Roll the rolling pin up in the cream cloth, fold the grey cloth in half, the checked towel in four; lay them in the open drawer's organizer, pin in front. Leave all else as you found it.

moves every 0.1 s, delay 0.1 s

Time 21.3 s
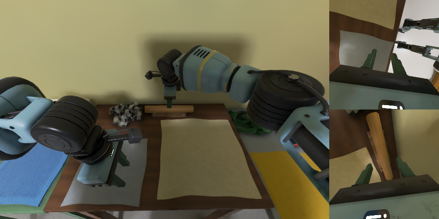C545 R509603372501597525501475597068e560543302 L475595285520598500499500400042e387536282 E500545

R501526505
R501532508500499501500
R500533507
R500528506
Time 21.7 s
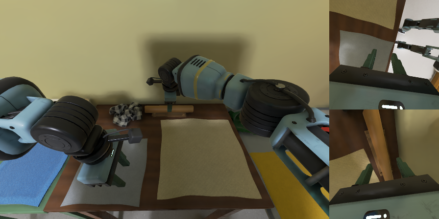C545 R509614374500597525499475597068e557550301 L475595285520598500499500400042e387536282 E500545

R500519504
R500511503
R500504502
hold
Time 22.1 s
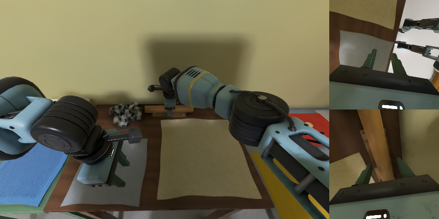C545 R509622376500597525499475597068e553555300 L475594285520598500499500400042e387536282 E500545

hold
hold
R500500500500500500494
hold
R500500500500500500494
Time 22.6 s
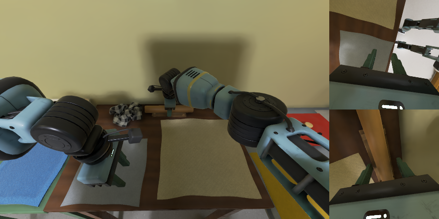C545 R509623376500597525499475597062e552556300 L475595285520598500499500400042e387536282 E500545

hold
R500500500500500500494
hold
R500500500500500500494
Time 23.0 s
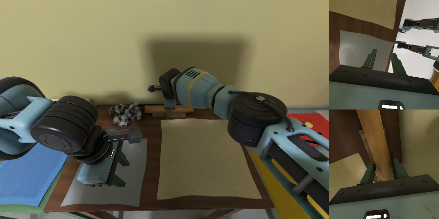C545 R509623376500597525499475597050e552556300 L475595285520598500499500400042e387536282 E500545

hold
R500500500500500500494
hold
R500500500500500500494
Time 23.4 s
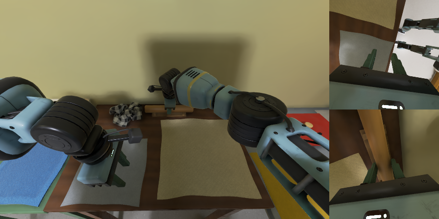C545 R509623376500597525499475597038e552556300 L475595285520598500499500400042e387536282 E500545

hold
R500500500500500500494
hold
R500497499
R500491499
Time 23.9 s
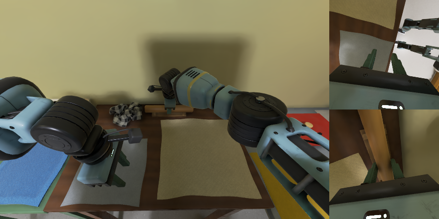C545 R509623376500597525499475597037e552556300 L475595285520598500499500400042e387536282 E500545

R502482496 L501501500
R504475490e523480505 L503502500
R509476480499500500500 L508504499
R515483469497500500500 L514507499
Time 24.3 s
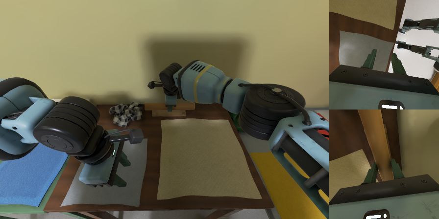C545 R510615373500597526499474597037e558551301 L476595285520598500499500400042e388536282 E500545

R521493460496500500500 L518509499
R524498455496500500500 L520511499
R525500452496500500500e547492493 L521511498
R524501451495501500500e542492491 L521511499
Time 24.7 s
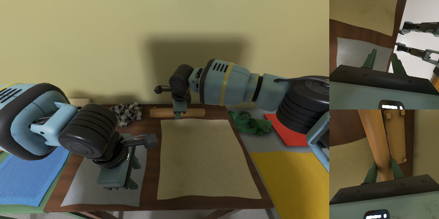C545 R519612356499598521499479598037e578546301 L483599284520598500499500400042e395538288 E500545

R525500451495501499500e539494489 L522512499
R525501451495500499500e537496487 L522512499
R525501451496500500500e535497486 L522511498
R524501451496500500500e533498485 L521511498
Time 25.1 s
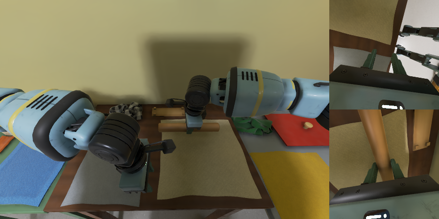C545 R529612335500599515500485599037e596543296 L493605284520598500500500400042e405542294 E500545

R523502454495500500500e529500485 L520511499
R521503458496501500500e526501485 L518510500
R516508466497501500500e520504488 L513508499
R510515476498500500500e513507492 L508504499
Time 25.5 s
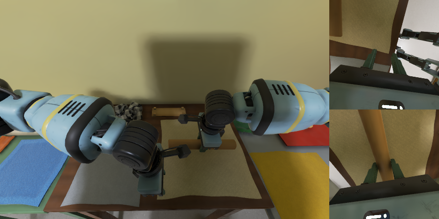C545 R538613316500600510501490600037e609542289 L501609284520598500499500400042e414545297 E500545

R504518485 L504501500
R501519490
R500517494
R500512496
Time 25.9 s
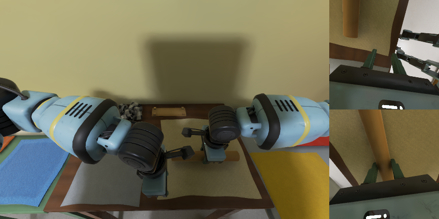C545 R541621309500600509501491600037e613546287 L503610284520598500500500400042e417545298 E500545

R500506498 L500500500
R500502499
hold
hold
hold
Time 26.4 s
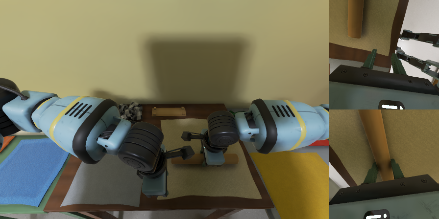C545 R540624309500600509501491600037e613548287 L503610284520598500500500400042e417545298 E500545

R500500500500500500515
hold
hold
hold
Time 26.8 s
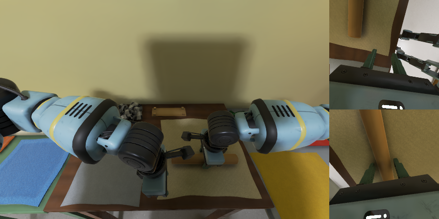C545 R540624309500600509501491600052e613548287 L503610284520598500500500400042e417546298 E500545

hold
R500499500
R500494499
R501485497 L501500500
R506479492499500501500 L504501500
R514478484498500501500 L508503499501500502500
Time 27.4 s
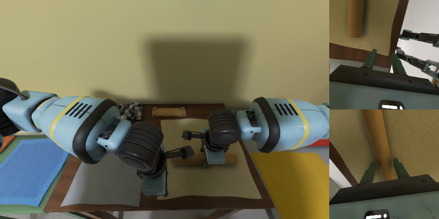C545 R541621308500600509501491600052e613547287 L503610284520598500500500400042e417545298 E500545

R523483474497500502500 L514506499501500504500
R531492466497500504500e535496467 L520508499500500505500
R535500463496500504500e539498460 L523509500500500505500
R535502462496500504500 L522508500500500505500
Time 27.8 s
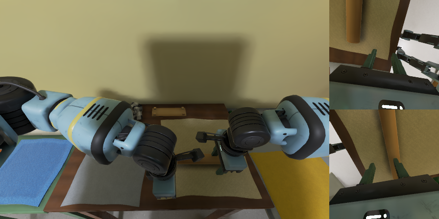C545 R550614298496600505501495600052e625544277 L508612284516599500500500400042e426546300 E500545

R529502468496500503500 L518507499500500505500
R520501477497500502500 L513505499
R511501487 L507503500500500502500
R504501495 L502501501
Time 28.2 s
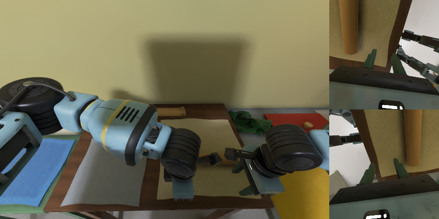C545 R562615284491600500501500600052e638545260 L516615283509600500500500400042e438548301 E500545

hold
hold
hold
R500505501500500499490 L500506501500500501500
